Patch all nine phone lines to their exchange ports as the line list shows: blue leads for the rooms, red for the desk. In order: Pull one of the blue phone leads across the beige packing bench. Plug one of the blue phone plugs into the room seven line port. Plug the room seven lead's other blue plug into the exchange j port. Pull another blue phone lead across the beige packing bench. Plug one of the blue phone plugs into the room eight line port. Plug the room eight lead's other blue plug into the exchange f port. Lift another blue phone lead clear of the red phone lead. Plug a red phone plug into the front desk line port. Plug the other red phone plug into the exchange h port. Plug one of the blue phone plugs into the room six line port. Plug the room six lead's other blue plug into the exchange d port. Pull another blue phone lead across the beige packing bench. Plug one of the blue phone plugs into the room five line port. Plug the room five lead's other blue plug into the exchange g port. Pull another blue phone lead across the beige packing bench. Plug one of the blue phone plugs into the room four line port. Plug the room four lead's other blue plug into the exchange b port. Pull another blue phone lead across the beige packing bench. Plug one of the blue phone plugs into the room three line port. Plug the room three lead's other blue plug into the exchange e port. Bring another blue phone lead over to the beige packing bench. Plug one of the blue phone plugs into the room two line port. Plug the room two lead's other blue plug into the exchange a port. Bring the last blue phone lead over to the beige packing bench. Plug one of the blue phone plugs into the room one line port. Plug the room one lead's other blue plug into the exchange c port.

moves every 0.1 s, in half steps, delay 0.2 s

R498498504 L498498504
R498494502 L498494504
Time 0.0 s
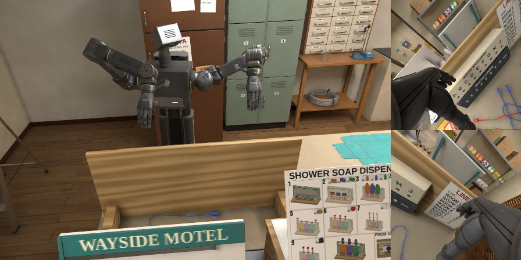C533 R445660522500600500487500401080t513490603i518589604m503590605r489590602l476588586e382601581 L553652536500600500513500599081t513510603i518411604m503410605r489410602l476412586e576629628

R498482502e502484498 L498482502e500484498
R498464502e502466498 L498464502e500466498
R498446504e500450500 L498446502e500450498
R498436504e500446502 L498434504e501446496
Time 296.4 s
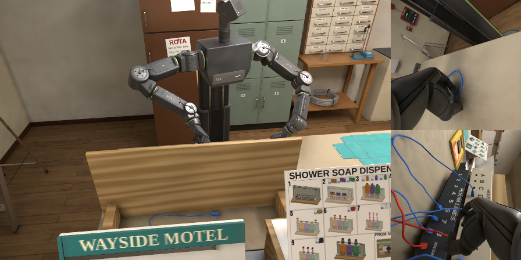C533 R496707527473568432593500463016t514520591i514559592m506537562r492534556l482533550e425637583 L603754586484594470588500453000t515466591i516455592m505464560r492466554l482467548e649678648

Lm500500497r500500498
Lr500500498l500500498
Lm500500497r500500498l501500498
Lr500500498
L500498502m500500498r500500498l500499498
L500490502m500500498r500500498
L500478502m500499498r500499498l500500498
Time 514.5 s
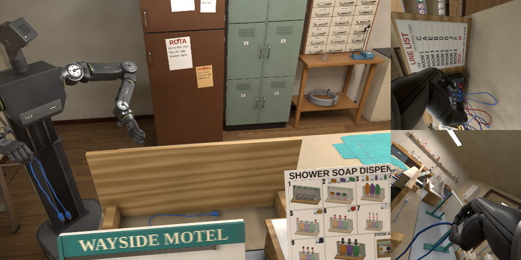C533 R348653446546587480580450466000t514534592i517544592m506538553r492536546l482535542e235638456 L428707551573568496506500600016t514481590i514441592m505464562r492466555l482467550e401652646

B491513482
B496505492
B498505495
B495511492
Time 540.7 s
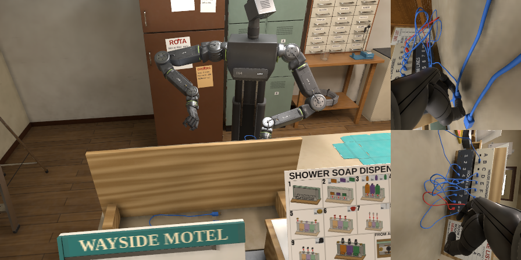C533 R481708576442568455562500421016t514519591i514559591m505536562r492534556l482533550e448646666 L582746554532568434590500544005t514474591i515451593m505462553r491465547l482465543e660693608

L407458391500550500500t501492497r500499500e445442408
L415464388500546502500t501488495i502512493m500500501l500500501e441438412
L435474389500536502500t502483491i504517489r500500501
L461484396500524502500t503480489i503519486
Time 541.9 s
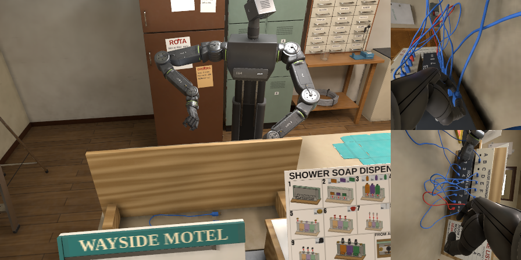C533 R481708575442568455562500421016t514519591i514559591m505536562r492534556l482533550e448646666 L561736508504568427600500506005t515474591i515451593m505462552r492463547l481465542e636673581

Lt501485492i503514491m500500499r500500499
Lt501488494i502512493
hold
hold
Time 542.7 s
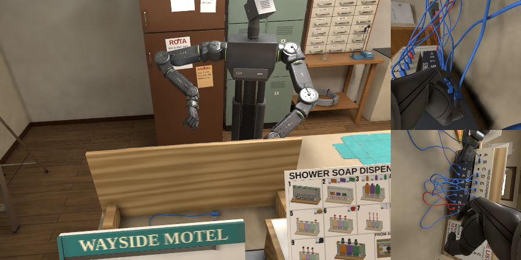C533 R481708576442568455562500421016t514519591i514559591m505536562r492534556l482533550e448646666 L561736507504568427600500506004t514474591i521452593m505462552r492464546l481465542e635673581

hold
hold
Li502511493
hold
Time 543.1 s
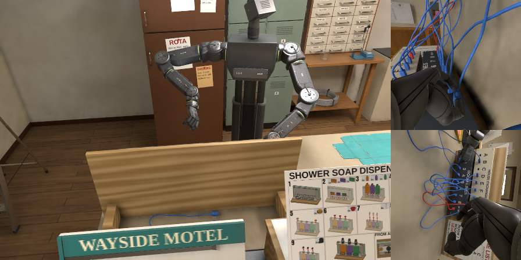C533 R481708576442568455562500421016t514519591i514559591m505536562r492534556l482533550e448646666 L561736507504568427600500506005t516474591i515452593m505462552r492464547l481465542e636673581

hold
L502498502500502500500
L502498500500506498500
L502498498500510498500
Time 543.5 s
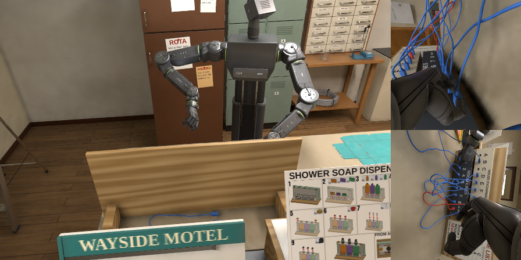C533 R481708576442568455562500421016t514519591i514559591m505536562r492534556l482533550e448646666 L561736507504568427600500506005t516474591i515451593m505462552r492464547l481465542e636673581

L502496498501512496500
L501496496500510498500
L502496496
L503498494
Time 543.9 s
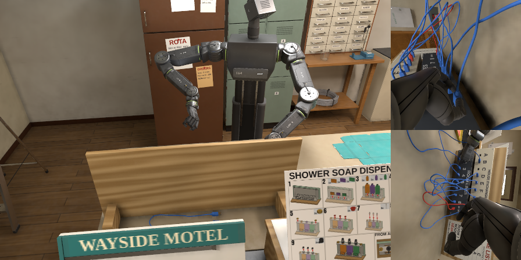C533 R481708576442568455562500421016t514519591i514559591m505536562r492534556l482533550e448646666 L561736506501568427600499500005t516474591i515451593m505462552r492464547l481465542e635669579

L503496494
L503498494
L503498494
L503498494
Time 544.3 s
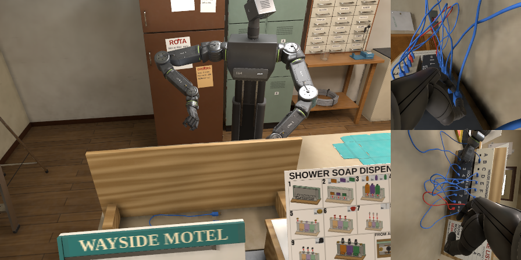C533 R481708576442568455562500421016t514519591i514559591m505536562r492534556l482533550e448646666 L561736505500568427600498499005t516474591i515451593m505462552r492464547l481465542e633668578

L503498492t500485493i503513492
L503498490t500483491i503515490
L503500488t500481490i504517488
L503500488t500479489i504519487
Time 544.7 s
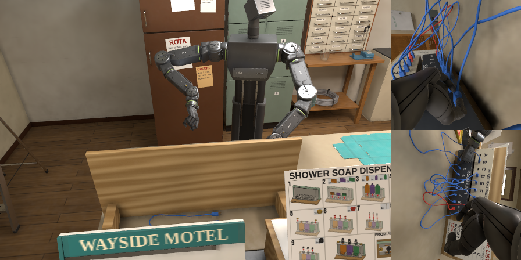C533 R481708576442568455562500421016t514519591i514559591m505536562r492534556l482533550e448646666 L561736504500568427600498499005t517474591i515451592m505462552r492464547l481465542e632667578

Lt501477487i505520485
L502500502t501477486i505521484
L502500502
hold
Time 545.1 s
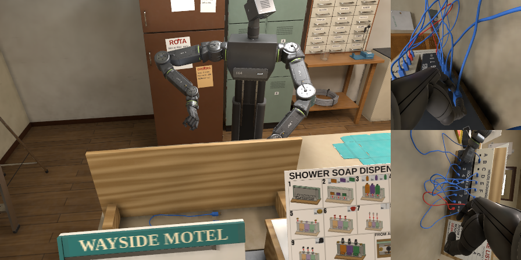C533 R481708576442568455562500421016t514519591i514559591m505536562r492534556l482533550e448646666 L561736503500568427600498499005t517474591i515451592m505462552r492464547l481465542e631667577

hold
hold
hold
Lt500482490i504517488
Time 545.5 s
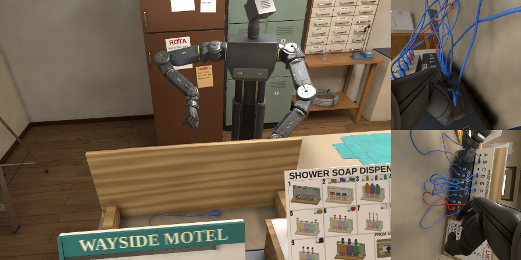C533 R481708576442568455562500421016t514519591i514559591m505536562r492534556l482533550e448646666 L561736503500568427600498499005t517474591i515451593m505462552r492464547l481465542e632667577

Lt500493497i501507497
Lt500501500i500499500
L504498502t500502500
Lt500502500i500498500
Lt500503500i500498500
Lt500504500i500496500
Lt500502500
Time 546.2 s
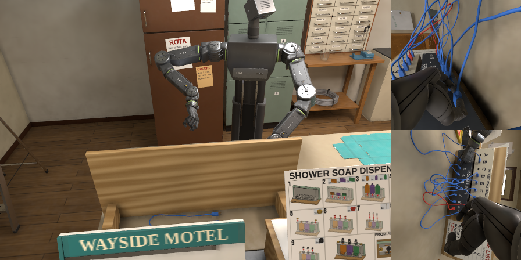C533 R481708576442568455562500421016t514519591i514559591m505536562r492534556l482533550e448646666 L561736503500568427600498499008t517476591i515449593m505462552r492464547l481465542e632667577

L501500504t499499500i499496499m500501502r500500501l500500501
L501500510t499497500i500498499m500500505r500502505l501502504
L502502518i500500499m500500505r500501503l501501503
L503504527t499498500m500500505r500502505l501501505
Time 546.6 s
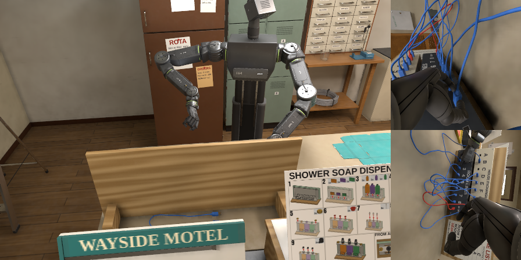C533 R481708576442568455562500421016t514519591i514559591m505536562r492534556l482533550e448646666 L561736503500568427600498499012t516478591i515445592m505463553r492464547l481465543e632667578

L504504531m500500504r500501504l500501503
L503502523m500501504r500501504l500501503
Lm500501503r500500502l500501502
Lr500500502
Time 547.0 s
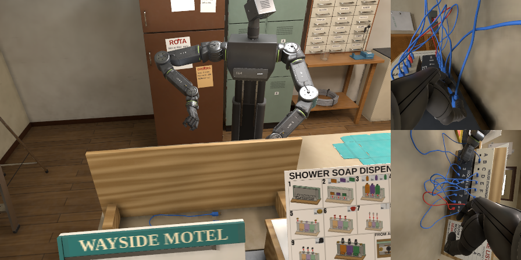C533 R481708576442568455562500421016t514519591i514559591m505536562r492534556l482533550e448646666 L561737507500568427600498499009t515476591i515446592m505463560r492466553l482467548e636670579

Lt499498500i500503500
Lt499496500i500505500
hold
Lt500497500i500505500
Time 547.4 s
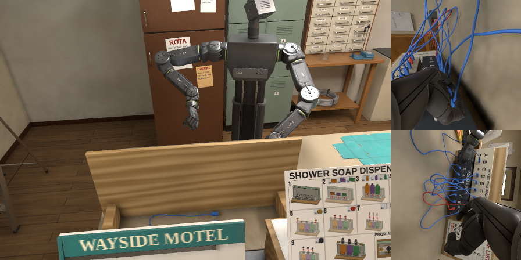C533 R481708576442568455562500421016t514519591i514559591m505536562r492534556l482533550e448646666 L561737508500568427600498499006t514474591i515448592m505464562r492466556l482468550e636670579

Li500503500
Lt500498500
hold
Lt501497498i501504498r500500499l500499500
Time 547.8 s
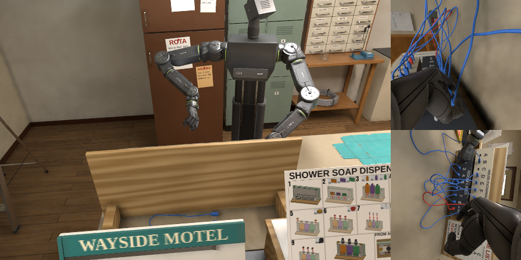C533 R481708576442568455562500421016t514519591i514559591m505536562r492534556l482533550e448646666 L561737508500568427600498499000t514470591i515452592m505464562r492466556l482468550e636670579

Lt500499500i500501500r499500500
L502498496t501497498i501503498r500500499
L503498488t500499500i500499500r500500501
L504498482
L503498480t499500501i499498502
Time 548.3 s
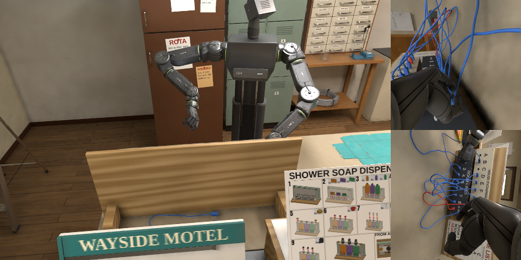C533 R481708576442568455562500421016t514519591i514559591m505536562r492534556l482533550e448646666 L561737507500568427600498499000t515468590i516454591m505464562r492466555l482467550e636670579

L502500482
L505498478t498500500i500501499r500500499
L505498478t499497499i501504498m500500498r500500498l501500499
Lt499495498i501507497m500500497r500500497l501500498
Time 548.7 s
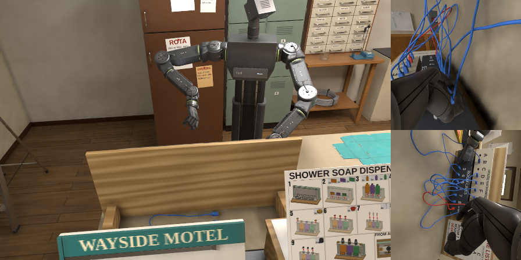C533 R481708576442568455562500421016t514519591i514559591m505536562r492534556l482533550e448646666 L561737506500568427600498499000t517468589i516452591m505464562r492466556l482467550e633668578

Lt499492497i502509496
Lt498490496i501510495m500500497r500500498l500500498
Lt498490496m500500497r500500498l500500498
Lt497492497i498508496r500500498
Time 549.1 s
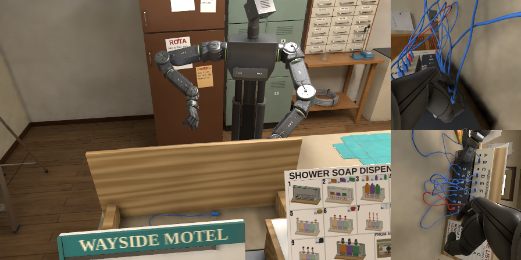C533 R481708576442568455562500421016t514519591i514559591m505536562r492534556l482533550e448646666 L562737504500568427600498499000t519467588i519454590m505464559r492466553l482467548e632668578

Lt497494499i496505497m500500497r500500498l501499498
Lt497496500l500500499
L500494498t498500501i499502498m500500501
L502492502t498506503i499495501m500500504r500500502l500500502
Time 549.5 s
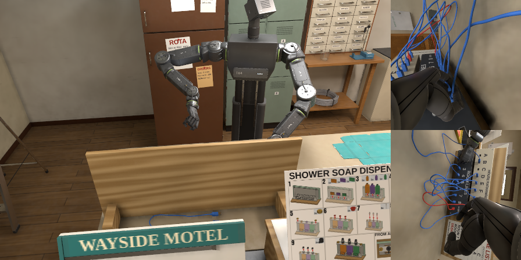C533 R481708576442568455562500421016t514519591i514559591m505536562r492534556l482533550e448646666 L562737504500568427600498499000t517464587i516455590m505464555r492466551l482466545e632668578

L501488510t497511503i498489502l500500503
L499482520500500500500t497512503i498488502m500500505
L498472544t497511503i498490501m500500504r500500502
L497464570t498507501i499495501l500500501
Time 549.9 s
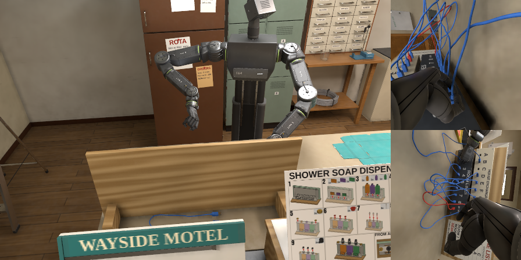C533 R481708575442568455562500421016t514519591i514559591m505536562r492534556l482533550e448646666 L562737505500568427600498499005t516473590i515448591m505464560r492466553l482466548e634669578

L500470599t500501500i500500501r500500502l500500501
L506476612500496500500t500503500i500497500l500500501
L530488617500482500500l500501501
L558494612500466502500
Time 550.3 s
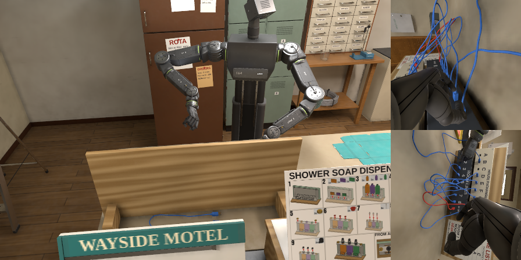C533 R481708576442568455562500421016t514519591i514559591m505536562r492534556l482533550e448646666 L561731520501568427600498499012t514478591i514443592m505464562r492466555l482467549e646672582

L588502602500448502500e573558574
L610506590498438502500e567550575
L618512584498434502500e557542572
L617522577498434502500e548536571
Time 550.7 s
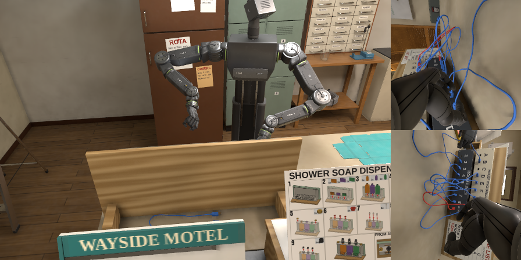C533 R481708576442568455562500421016t514519591i514559591m505536562r492534556l482533550e448646666 L574731538519568429597499524016t514481591i514440591m505464562r492466555l482467550e658682594

L599542565500444500500
L576560550500456500500
L546562532500472500500
L522550517
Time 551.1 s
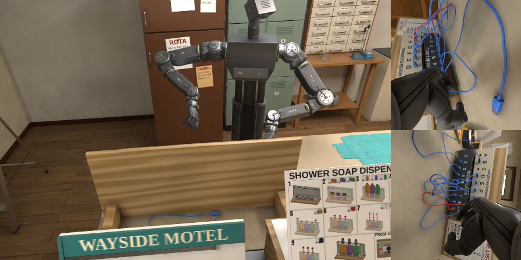C533 R481708576442568455562500421016t514519591i514559591m505536562r492534556l482533550e448646666 L592737550540568439583500555016t514481591i514440591m505464562r492466555l482467550e665688605

L507530507
hold
hold
hold
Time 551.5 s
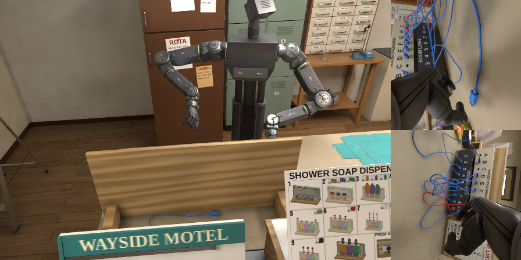C533 R481708576442568455562500421016t514519591i514559591m505536562r492534556l482533550e448646666 L595744552544568442580500560016t514481591i514440591m505464562r492466555l482467550e664690608

hold
L504510497500496500500
L507522493500492500500
L509538491500488500500
L509546491498488500500
